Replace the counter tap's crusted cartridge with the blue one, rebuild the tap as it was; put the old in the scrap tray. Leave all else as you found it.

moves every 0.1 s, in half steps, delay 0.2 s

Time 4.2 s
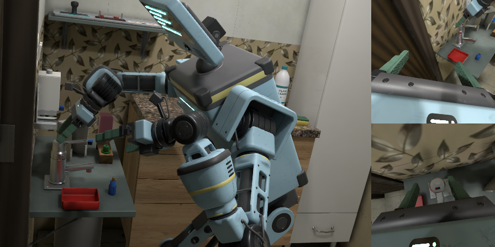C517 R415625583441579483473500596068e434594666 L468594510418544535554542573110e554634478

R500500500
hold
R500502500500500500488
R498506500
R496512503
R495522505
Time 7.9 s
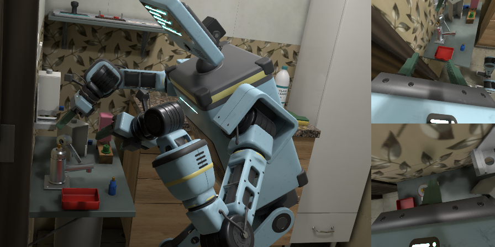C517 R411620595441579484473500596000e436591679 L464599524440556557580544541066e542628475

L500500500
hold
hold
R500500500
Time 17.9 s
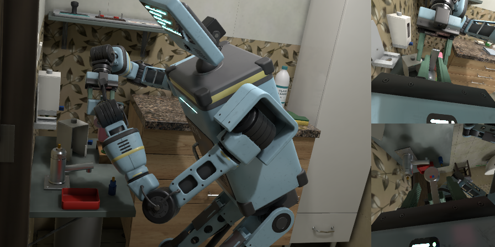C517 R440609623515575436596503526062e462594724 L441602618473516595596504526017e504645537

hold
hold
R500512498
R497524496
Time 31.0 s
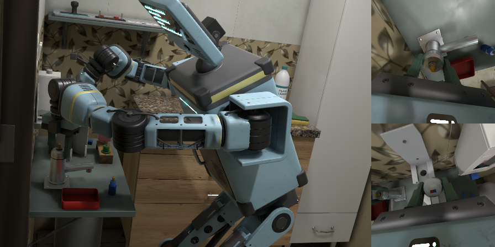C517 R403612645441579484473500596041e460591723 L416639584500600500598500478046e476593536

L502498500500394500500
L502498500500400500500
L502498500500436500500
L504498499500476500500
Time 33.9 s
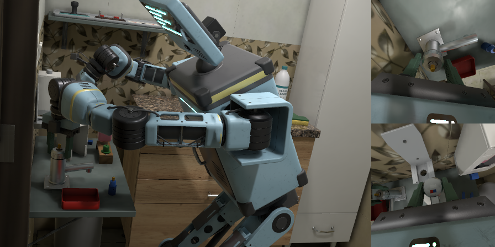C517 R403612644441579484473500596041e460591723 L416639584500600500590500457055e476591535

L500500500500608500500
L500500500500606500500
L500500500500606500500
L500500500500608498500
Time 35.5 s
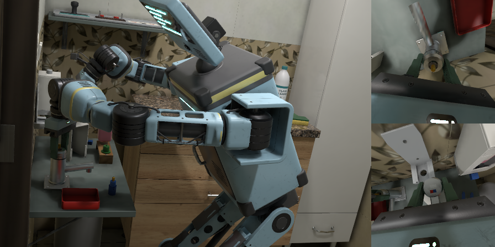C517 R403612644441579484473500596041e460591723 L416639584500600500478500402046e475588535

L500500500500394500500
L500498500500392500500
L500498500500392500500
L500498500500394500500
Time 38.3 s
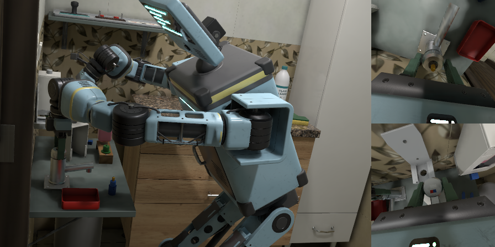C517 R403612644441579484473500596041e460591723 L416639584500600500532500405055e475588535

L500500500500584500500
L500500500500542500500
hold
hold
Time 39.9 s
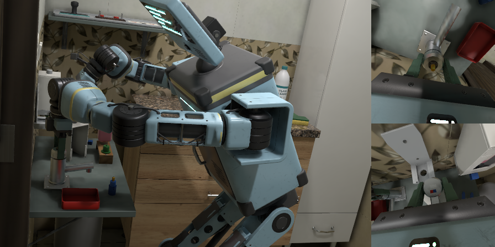C517 R403612644441579484473500596041e460591723 L416639584500600500553500415046e475589535

L500500500500392500500
L500500500500394500500
L500500500500394500500
L500500500500392500500
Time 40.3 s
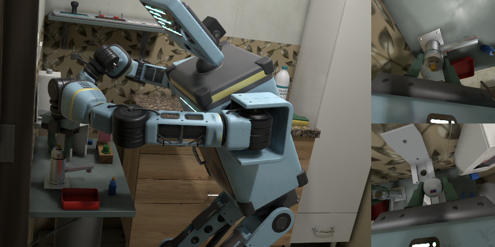C517 R403612645441579484473500596041e460591723 L416639584500600500598500478046e476590535

L500500500500394498500e501510504
L500500500500394498500
L500500500500416500500
L500500500500458500500
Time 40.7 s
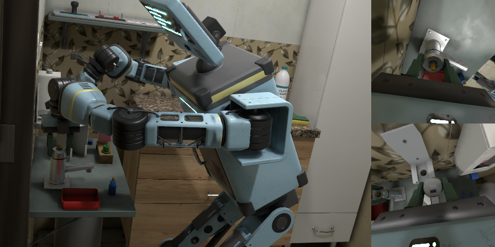C517 R403612645441579484473500596041e460591723 L416639584500600500584500555046e476591535

hold
hold
L500500500500500498510
L500500500500500500509
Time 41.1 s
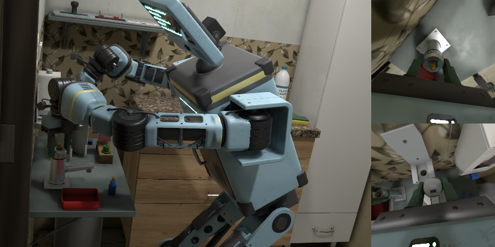C517 R403612644441579484473500596041e460591723 L416639584500600500565500576046e476592535

L500500500500502500500
hold
L500500500500508500500
L500498500500544500500
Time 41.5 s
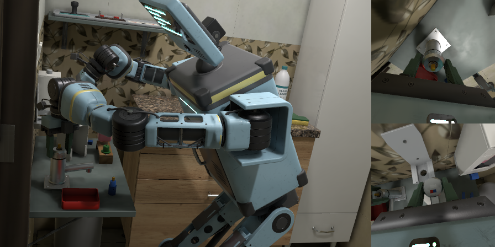C517 R403612644441579484473500596041e460591723 L416639584500600500565500576055e476592535

L500500500500582500500
L500500500500602500500
L500500500500606500500
L500500500500608500500
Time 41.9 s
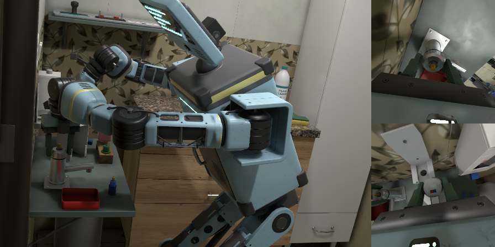C517 R403612644441579484473500596041e460591723 L416639584500600500590500543055e476591535

L500500500502608500500
L500500500502606500500
L500500500500606500500
L500500500500606500500
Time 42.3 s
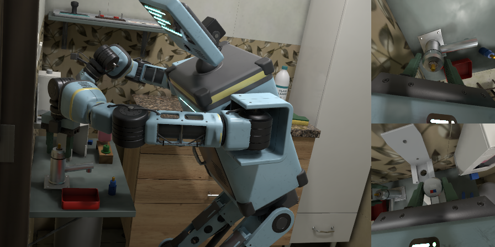C517 R403612644441579484473500596041e460591723 L416639584500600500594500465055e475589535

L500500500500606500500
L500500500500608500500
L500500500500606500500
L500500500500606500500
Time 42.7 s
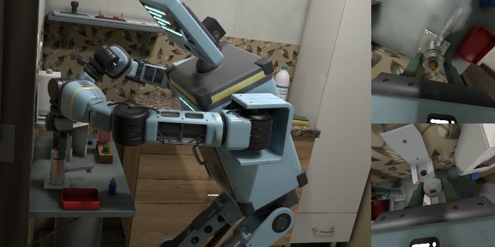C517 R403612644441579484473500596041e460591723 L416639584500600500541500409055e475588535

L502500500500600500500
L502500500500564500500
hold
hold
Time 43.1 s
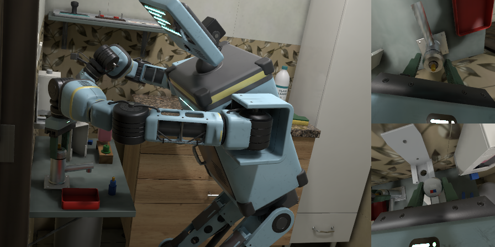C517 R403612644441579484473500596041e460591723 L416639584500600500469500405055e475587534

L498500500500500500482
hold
hold
hold
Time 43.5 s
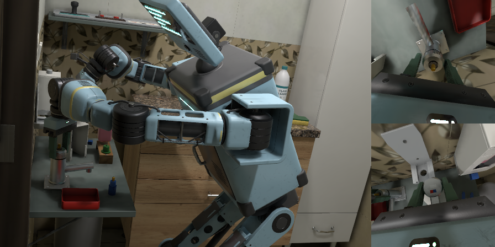C517 R403612644441579484473500596041e460591723 L416639584500600500465500406047e475587535

L500498500500492500500
L500498500500456500500
L500498500500416500500e500510502
L500498500500396500500
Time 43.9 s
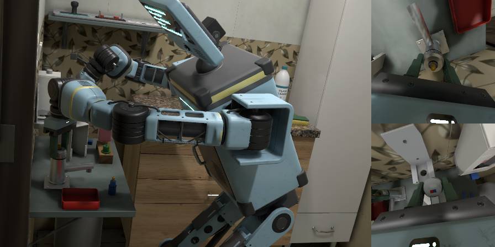C517 R403612644441579484473500596041e460591723 L416639584500600500471500404046e475587535

L500498500500392500500
L500498500500394500500
L500498500500394500500
L500498500500392500500
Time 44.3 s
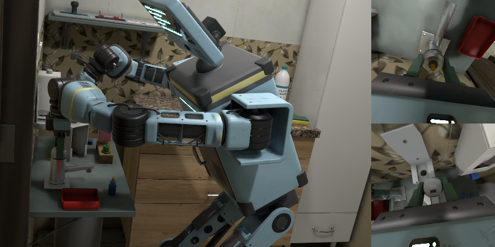C517 R403612644441579484473500596041e460591723 L416639584500600500545500410046e475589535

L500498500500394500500
L500498500500394500500
L500498500500392500500
L500498500500392500500
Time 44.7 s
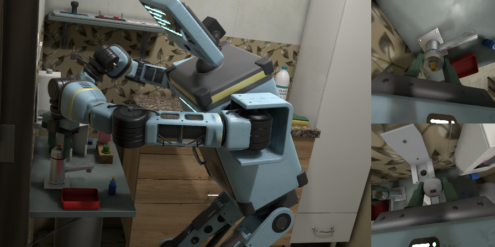C517 R403612644441579484473500596041e460591723 L416639584500600500595500469046e475590535

L500498500500394498500
L500498500500394498500
L500498500500400500510
L500498500500438500509
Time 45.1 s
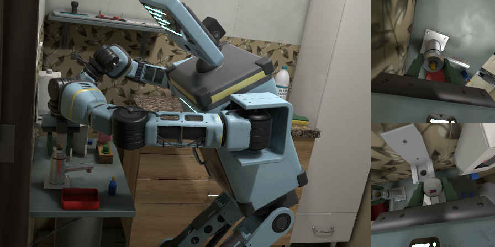C517 R403612644441579484473500596041e460591723 L416639584500600500589500546046e476591535

L500498500500478498500
L500500502500496498500
L500500502500508500500
L502502500500544500500e500506500
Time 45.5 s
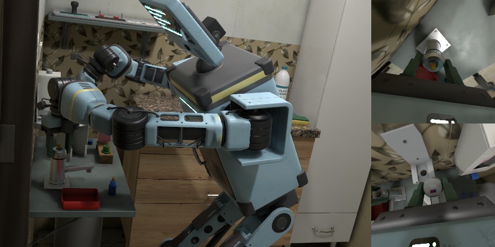C517 R403612644441579484473500596041e460591723 L416638584500600500565500576055e476591535

L502502498500584500500
L500500500500604500500
L500498500500606500500
L500500500500606500500
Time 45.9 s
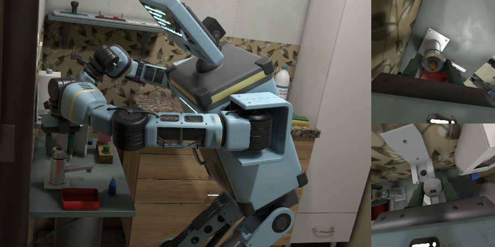C517 R403612644441579484473500596041e460591723 L416639584500600500590500543055e476591535

L500502500500606500500
L500500500502606500500
L500500500502606500500
L500500498500606500500
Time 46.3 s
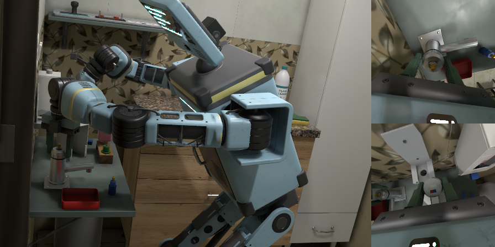C517 R403612644441579484473500596041e460591723 L416639584500600500594500465055e475590535

L500500500500606500500
L500500500500608500500
L500500500500606500500
L500500500500606500500
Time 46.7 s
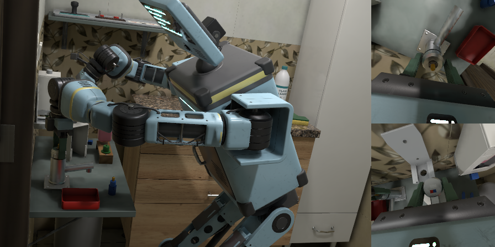C517 R403612644441579484473500596041e460591723 L416639584500600500541500409055e475588535

L500500500500600500500
L500500500500564500500
hold
hold
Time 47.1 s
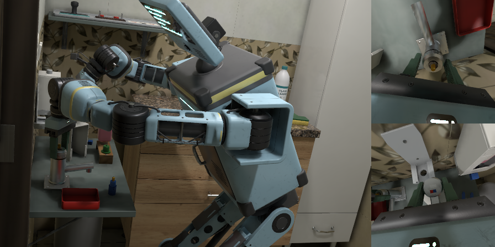C517 R403612644441579484473500596041e460591723 L416639584500600500469500405055e475587535

L500498500500500500482
hold
L500500500
hold
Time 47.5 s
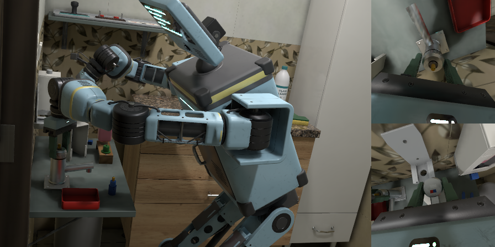C517 R403612644441579484473500596041e460591723 L416638584500600500465500406047e475587535

L500500500500492500500
L500500500500456500500
L500500500500416500500
L500500500500396500500
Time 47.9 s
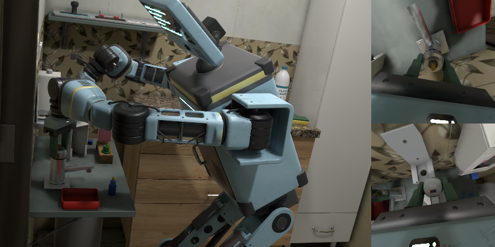C517 R403612644441579484473500596041e460591723 L416638584500600500471500404046e475587535

L500500500500392500500
L500500500500394500500e500512502
L500500500500394500500
L500500500500394500500
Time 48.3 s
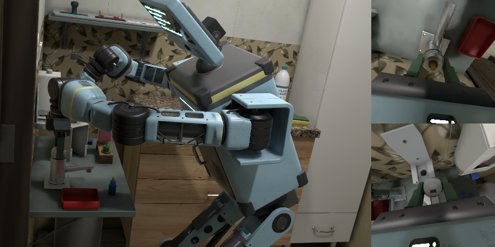C517 R403612644441579484473500596041e460591723 L416638584500600500545500410046e475588535

L500500500500394500500
L500500500500392498500
L500500500500392498500
L500500500500392500500
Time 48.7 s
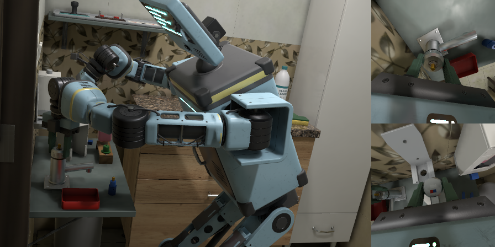C517 R403612644441579484473500596041e460591723 L416638584500600500595500469046e475590535

L500500500500394498500
L500500500500394498500
L500500500500400500500
L500500500500438500500
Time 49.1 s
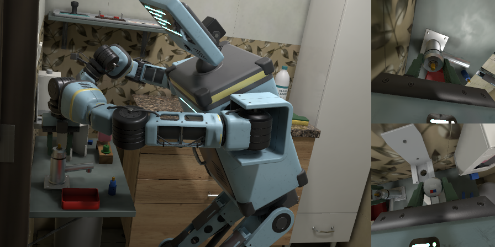C517 R403612644441579484473500596041e460591723 L416638584500600500589500546046e476591535

L500500500500476498500
hold
hold
L500500500500500500510
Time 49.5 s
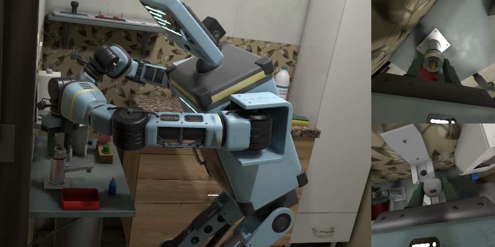C517 R403612644441579484473500596041e460591723 L416638584500600500565500576046e476591535

L500500500500500500509
hold
hold
L500500500500508500500
